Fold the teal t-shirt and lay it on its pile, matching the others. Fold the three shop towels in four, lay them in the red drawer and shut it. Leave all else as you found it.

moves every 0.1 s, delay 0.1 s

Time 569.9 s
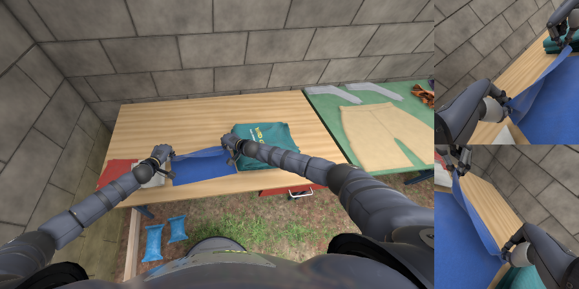C556 R510680368485596526437471572000t511540624i517550625m506545563r490543556l478542551e587606292 L445676352508593537479537410000t515458624i524453624m506452625r490457556l478458551e393613251 E495555

R502511489 L502513487
R502510489500499499500 L503512488
R502511489500498499500 L502512488
R502510490 L502512487
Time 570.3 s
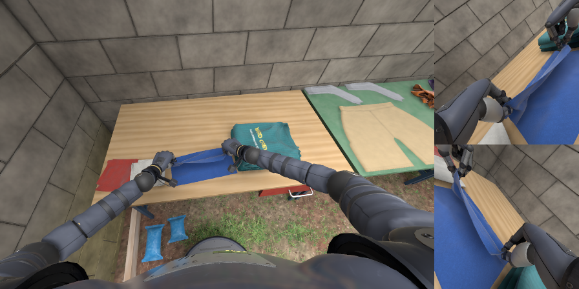C556 R510685363485595526435471571000t511540624i517550625m506545563r490543556l478542551e588610288 L446681347508593537479537410000t515458624i524453624m506452625r490457556l478458551e395616245 E495555

R502509489501498500500 L502512487
R502508489501498499500 L503511487
R503509489501498499500 L503511487
R503508489 L502511486
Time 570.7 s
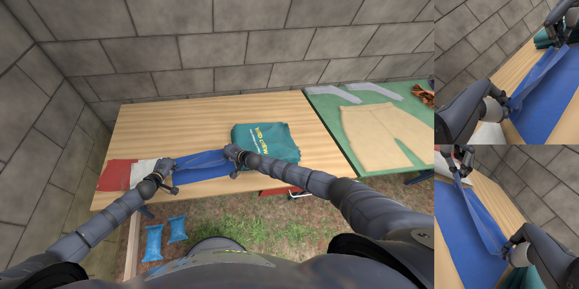C556 R511689359486595527433471568000t511540624i517550625m506545563r490543556l478542551e588612285 L447686341508593537479537410000t515458624i524453624m506452625r490457556l478458551e398619239 E495555

R502507490500499500500 L502510487
R501506492500498499500 L502509489
R502505494 L501507492
R502503495 L501505494
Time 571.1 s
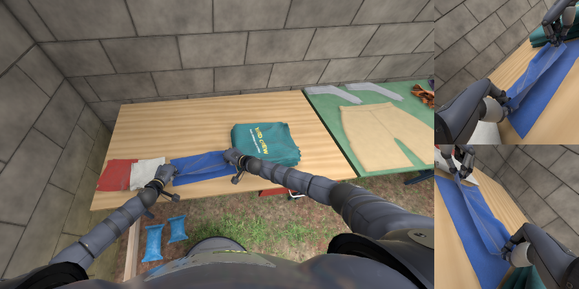C556 R512692355486595527431471566000t511540624i517550625m506545563r490543556l478542551e589614282 L448691336508593537479537410000t515458624i524453624m506452625r490457556l478458551e401622234 E495555

hold
R500501499
hold
L500500500
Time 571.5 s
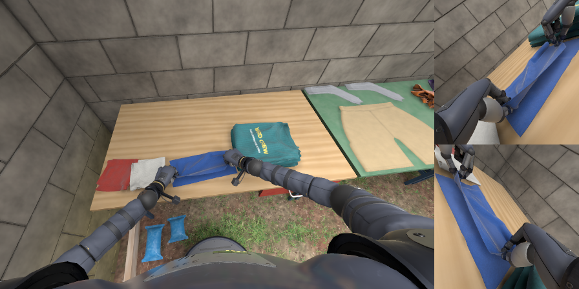C556 R512693354486595527431471566000t511540624i517550625m506545563r490543556l478542551e589614280 L448692335508593537479538410000t515458624i524453624m506452625r490457556l478458551e402622232 E495555

hold
hold
R500500499499499499500 L501500499498500500500
R501500498498499498500 L501501498496501501500e488492511
R501501497497499497500 L501501497495502501500
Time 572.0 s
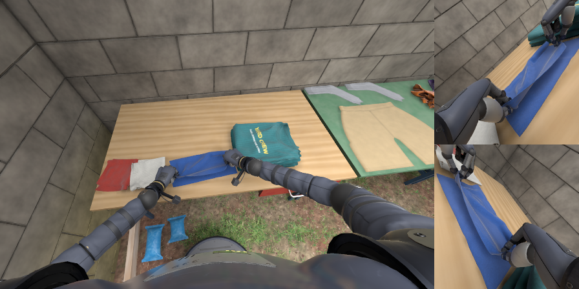C555 R512693353487596526430473566000t511540624i517550625m506545563r490543556l478542551e589614281 L448692334508593535479536409000t515458624i524453624m506452625r490457556l478458551e402622233 E495555

R501502495496498496500 L501502496493502502500
R502501495495498496500 L502502495492502502500
R502501495495498496500 L501502494492503502500
R502502495495498496500 L502502494492503502500
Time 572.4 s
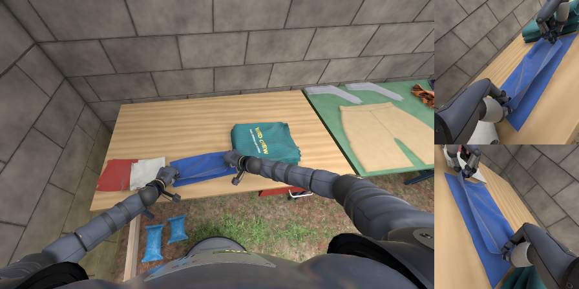C556 R513693351491598519427481566000t511540624i517550625m506545563r490543556l478542551e591610286 L449693332506597525475525406000t515458624i524453625m506452626r490457556l478458551e396618240 E495555

R502502495495499495500 L501502495493502502500
R502501496495499496500 L501502495493502502500
R502501497496499497500 L501502496494502502500
R502501498497499497500 L500502497496502501500
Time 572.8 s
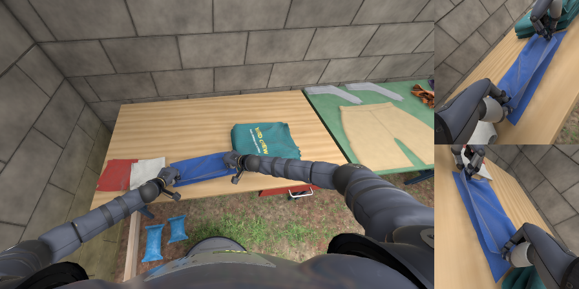C556 R514694349497599512425490565000t511541624i517550625m506545563r490543556l478542551e591605292 L450694329504599514472514405000t515458624i524453625m506452626r490457556l478458551e392614246 E495555

R501501498498499498500 L500501498497501501500
L499500499
L499500499499501500500
hold
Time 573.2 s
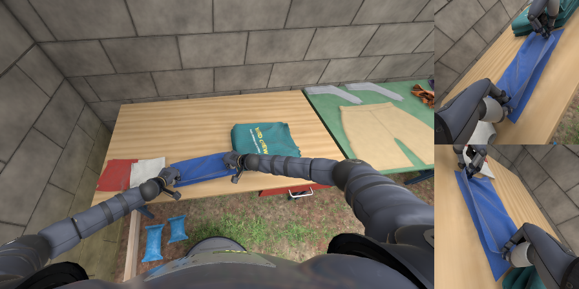C556 R514694348499600510424493565000t510541624i517551625m506545563r490543556l478542551e590603294 L450694328503599510470511405000t515458624i525453625m506452626r490457556l478458551e391612248 E495555

R501500500 L499500500500500500500
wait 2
Rt508532484i506469482 L500500501t504470485i494514493m498516490
R500500501t507520491i504482491m500499503r500499502l500500501 Lt503483492i497504498m500505495r500501502l500501501
R499500502t505497498i499508500m500498507r500498506l501499503 L500500502t501508499i501487501m501485500r500502506l501502505
R498500503t505481500i498521501m500500508r500499506l501498505 L500499503t500524501i501473502m500475500r500501506l500501505
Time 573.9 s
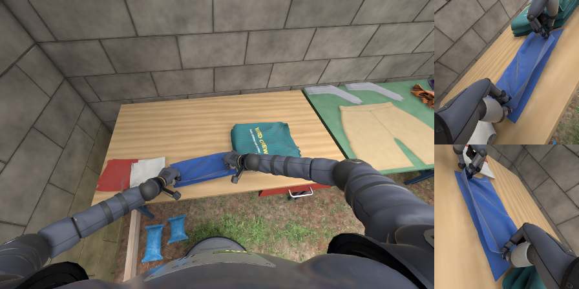C556 R514694348499600510424493565000t510541624i517551625m506545563r490543556l478542551e590603294 L450694329503599510470510405000t515458624i524452625m507451626r490457556l478459551e391612249 E495555

R497500502t506480501i499521501m500500504r500499504l500499504e497497505 L501499504t498526501i500478500m499476500r500501504l500501504
R497499502i499516500m500500502r500500502 L502499504t499518501i499484499r500500502
R497499502t500494500i500505499m500500502r500500502l500500502 L502499503t500506500i498495499m500495500r500500502l500500502
R497500501 L502499503r500500502l501500502
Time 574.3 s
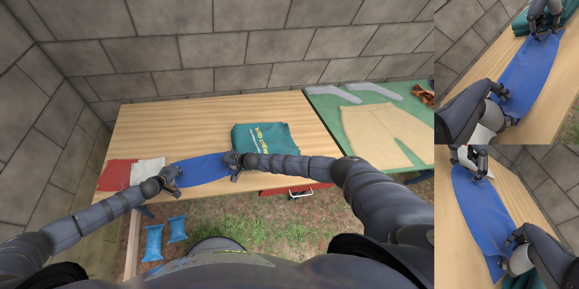C556 R514694349499600510424493565021t516522624i515571626m507544571r490541562l478540556e589602296 L450694330503599510470510405040t515481624i525426626m506425625r490459562l478461557e392612250 E495555

R497499501m500500503r500500502l500500502 L502500503r500500502
R497499502 L501500503l501500501
Rt500501500r500499501l500500501 Lr500501501l500500501
Rr500499501 Lr500501501
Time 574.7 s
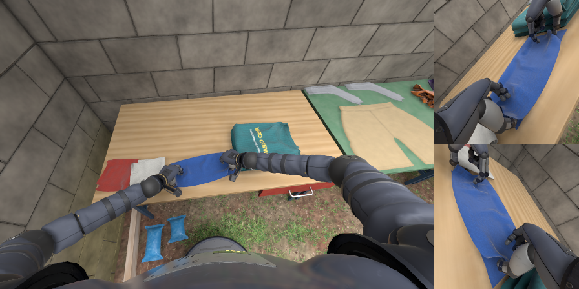C556 R512694350499600510424493565023t515521624i515573625m507544574r490541565l478540558e588602296 L450694331503599510470511405043t515482625i523425626m507424626r490459565l479461559e392612251 E495555

Rl501499501 Lr500501501
hold
R500499500 L500499499
R501495499 L500494498e496495501
R501489498 L499489496e492493500
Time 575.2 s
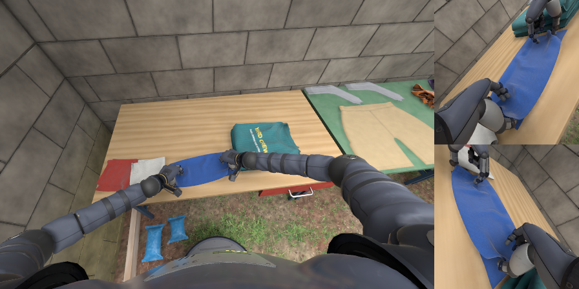C556 R512694350499600510424493565022t515522624i515573625m507544574r490540566l479539560e587602296 L450694331503599510470510405043t515482625i523425626m507424626r490460566l478461559e392612251 E495555

R501483497 L499484495
R502479497 L497481495
R504478500500500501500 L495480498501503500500
R505479502501500502500 L493482500501506499500
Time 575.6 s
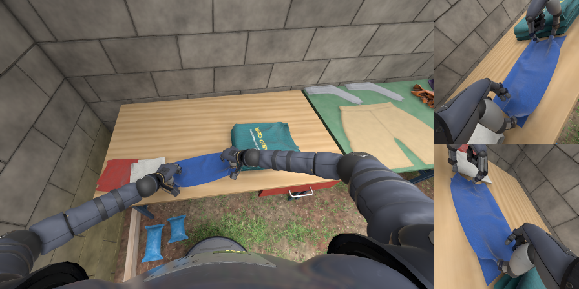C556 R513686349499599510424493565022t515522624i515573625m507544574r490540566l479539560e592599297 L449686330503599510469511405043t515482625i523425626m507424626r490460566l478461559e388608251 E495555

R506480504502500502500 L491483502501507499500
R506480506502500502500 L489483503502506499500
R507480509502500502500 L486484504502506499500
R508480511501500502500 L484485505501507499500
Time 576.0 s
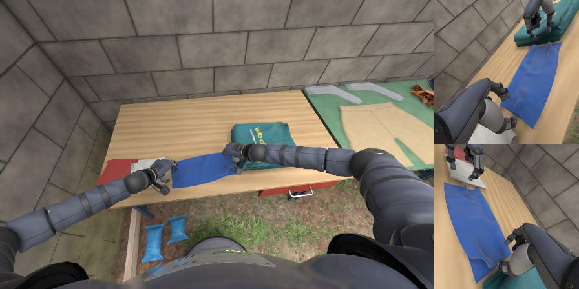C556 R516677351496599513425488565022t515522624i515573625m507544574r490540566l479539560e597594296 L445679330505599513460514409043t515482625i523425626m507424626r490460566l478461559e382601251 E495555

R510481514501500502500 L482486507501507499500
R510483516502500502500 L480487509501507499500
R511486516502500502500 L480489510501506499500
R509487515 L481491510501505500500
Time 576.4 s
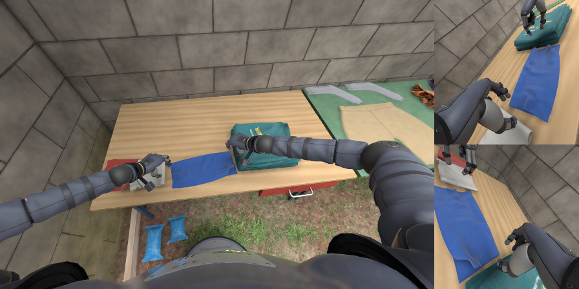C556 R520669358493599515425485564022t515522624i515573625m507544574r490540566l479539560e601588298 L437672334508599514451516414043t515482625i523425626m507424626r490460566l478461559e375591254 E495555

R507490511501500501500 L485494507501504500500
R506494508 L490497506
R504497505 L495499503500501499500
hold
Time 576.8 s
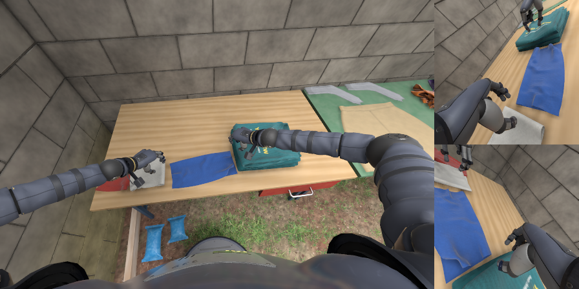C556 R523665363492598517425483564022t515522624i515573625m507544574r490540566l479539560e603583300 L432670337509599515447517417043t515482625i523425626m507424626r490460566l478461559e373583258 E495555

L499499500
hold
R500499499 L501500500t500504500i500496500m500496500
R506497495501501502500 L508501503499501501500t500512500i500488500m500488500
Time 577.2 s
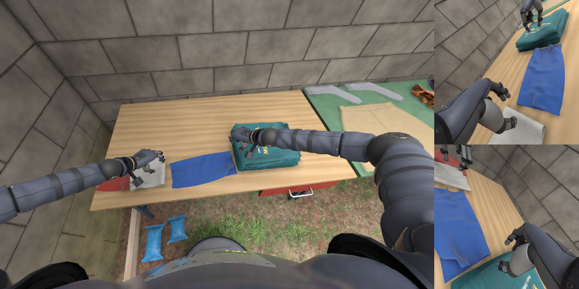C556 R523665363492598517425483564022t515522624i515573625m507544574r490540566l479539560e602583300 L431670337510598514447517417043t515482625i523424626m507424626r490460566l478461559e373582258 E495555

R515494491502502503500 L515502508498503502500t500513500i500487500m500487500
R524491486503504504500 L524503513497505503500
R530488483504505506500 L531504515496506504500
R533488481504505506500 L534504516495506505500e523497538
